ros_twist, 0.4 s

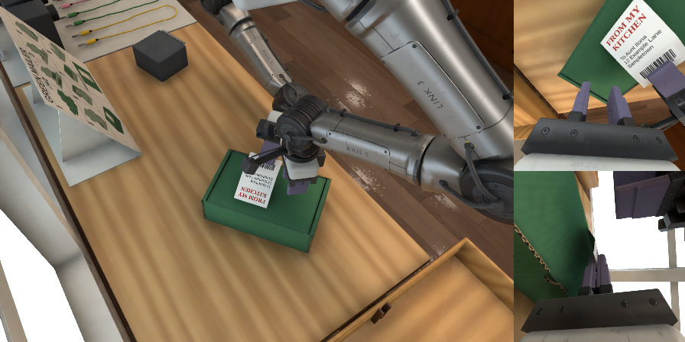R 17 123 121, 64 76 -14, 9 10 99, 0. L -3 223 161, 0 0 -100, -18 -98 0, 30. Base. Camera 255 655 858, -22 -55 -80, -94 35 2

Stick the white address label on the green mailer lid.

right_twist: {linear: {x: -0.005, y: -0.005, z: -0.054}, angular: {x: 0.00, y: 0.00, z: 0.00}}
right_gripper: {position: 0.000}
left_twist: {linear: {x: 0.162, y: -0.072, z: -0.099}, angular: {x: 0.00, y: 0.00, z: 0.02}}
left_gripper: {position: 0.030}
cmd_vel: {linear: {x: 0.000, y: 0.000}, angular: {z: 0.000}}
